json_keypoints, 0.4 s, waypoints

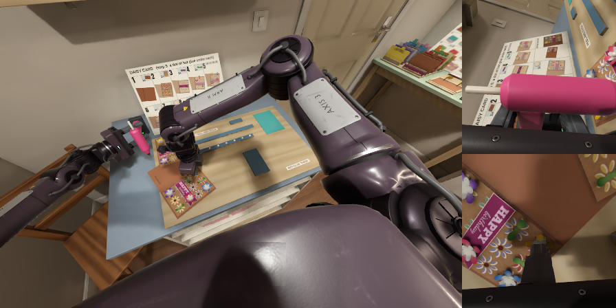R 457 -6 36, 0 0 -100, 90 -43 0, 0. L 659 136 144, 51 -85 -11, -21 0 -98, 48. Base. Head -23 55. Camera 123 -26 599, 53 -22 -82, -38 -92 0
{"right": {"points": [456.7, -5.9, 156.0, 447.7, -2.0, 36.0, 465.7, -10.6, 36.0]}, "left": {"points": [598.0, 238.8, 156.7, 652.0, 136.3, 110.6, 666.1, 136.3, 176.8]}, "base": [0.0, 0.0, 0.000], "head": [-0.395, 0.959]}

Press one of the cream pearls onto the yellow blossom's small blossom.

{"right": {"points": [456.6, -6.6, 145.2, 447.8, -2.5, 25.1, 465.9, -11.1, 25.2]}, "left": {"points": [597.6, 238.8, 157.3, 651.7, 136.3, 111.6, 665.6, 136.3, 177.1]}, "base": [0.0, -0.1, 0.000]}
